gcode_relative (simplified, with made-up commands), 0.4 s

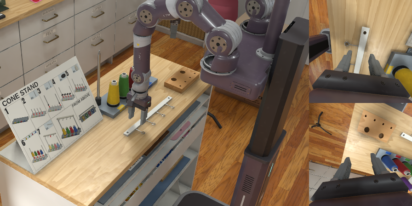R 485 -289 202, 1 0 -100, -50 87 -1, 60. L 364 206 28, 0 0 -100, 100 -4 0, 51. Base. Camera -371 1495 1188, 37 -72 -59, -85 -51 9

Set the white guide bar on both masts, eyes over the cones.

T1 G91 G1 X0.5 Y0.0 Z-0.1
T2 G91 G1 X0.3 Y-1.1 Z-28.2
